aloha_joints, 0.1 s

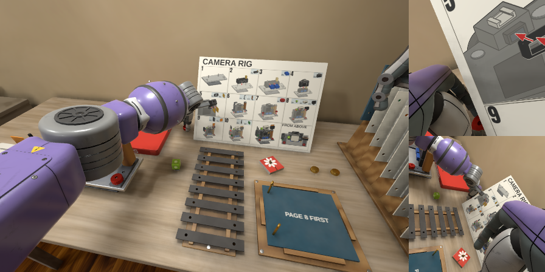R joints 154 83 -83 120 114 -85 4, 388 -272 320, 0 0 -100, 76 64 0, 22, tips 15 21 124, 15 72 125, 6 43 74, -10 40 66. L joints 112 3 -97 36 53 -58 69, 753 74 21, 7 2 -100, -94 -34 -7, 11, tips 15 -29 124, 16 -66 125, 6 -44 66, -10 -41 59. Torso joints 371. Base. Head 0 40. Camera 189 0 440, 77 0 -64, 0 -100 0
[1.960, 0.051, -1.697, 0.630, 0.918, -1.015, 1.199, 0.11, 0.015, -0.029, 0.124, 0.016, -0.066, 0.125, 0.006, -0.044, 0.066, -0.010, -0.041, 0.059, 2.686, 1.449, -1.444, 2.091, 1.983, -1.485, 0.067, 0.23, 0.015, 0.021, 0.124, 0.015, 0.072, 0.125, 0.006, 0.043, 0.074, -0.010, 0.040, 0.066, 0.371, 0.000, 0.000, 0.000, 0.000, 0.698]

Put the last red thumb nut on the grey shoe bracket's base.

[2.026, 0.135, -1.727, 0.802, 0.942, -1.081, 1.257, 0.00, 0.016, -0.046, 0.119, 0.018, -0.048, 0.120, 0.006, -0.044, 0.063, -0.010, -0.041, 0.058, 2.688, 1.448, -1.443, 2.091, 1.984, -1.486, 0.069, 0.23, 0.015, 0.021, 0.124, 0.016, 0.073, 0.125, 0.006, 0.043, 0.074, -0.010, 0.040, 0.066, 0.370, 0.000, 0.000, 0.000, 0.000, 0.698]
